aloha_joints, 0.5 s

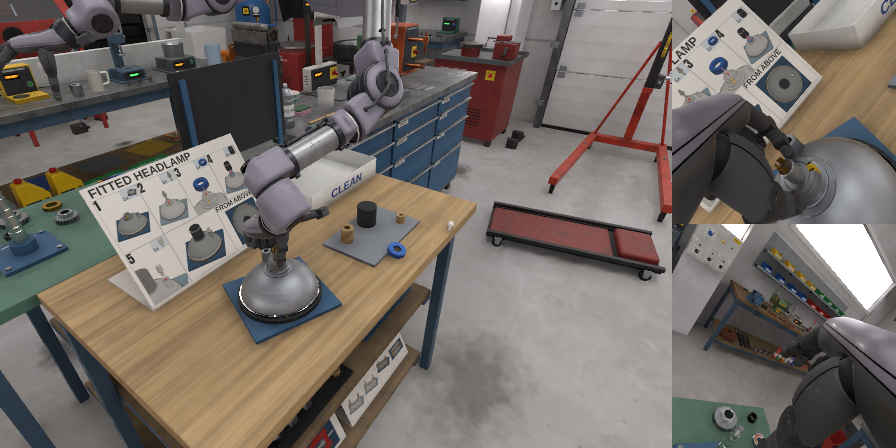R joints 67 -20 28 145 38 -150, 806 66 441, 43 0 -90, 90 0 43, 96, tips 15 -12 123, 26 105 124, 5 106 125, -16 106 122, -40 102 103. L joints 14 37 58 77 -89 -105, 389 466 127, -1 -8 -100, -14 99 -8, 20, tips 15 -22 124, 22 -69 125, 5 -43 69, -11 -40 62, -27 -39 55. Torso joints 724. Base. Camera 544 1156 649, -34 -77 -54, -91 40 -1
[0.252, 0.648, 1.011, 1.348, -1.558, -1.834, 0.20, 0.015, -0.022, 0.124, 0.022, -0.069, 0.125, 0.005, -0.043, 0.069, -0.011, -0.040, 0.062, -0.027, -0.039, 0.055, 1.167, -0.356, 0.487, 2.539, 0.657, -2.614, 1.00, 0.015, -0.012, 0.123, 0.026, 0.105, 0.124, 0.005, 0.106, 0.125, -0.016, 0.106, 0.122, -0.040, 0.102, 0.103, 0.724, 0.000, 0.000, 0.000]

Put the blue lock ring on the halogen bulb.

[0.051, 0.751, 1.222, 1.543, -1.509, -1.814, 0.33, 0.015, -0.013, 0.124, 0.024, -0.080, 0.125, 0.005, -0.043, 0.074, -0.011, -0.040, 0.066, -0.027, -0.037, 0.060, 1.166, -0.356, 0.488, 2.540, 0.658, -2.615, 1.00, 0.015, -0.012, 0.123, 0.026, 0.105, 0.124, 0.005, 0.106, 0.125, -0.016, 0.106, 0.122, -0.040, 0.102, 0.103, 0.724, 0.000, 0.000, 0.000]
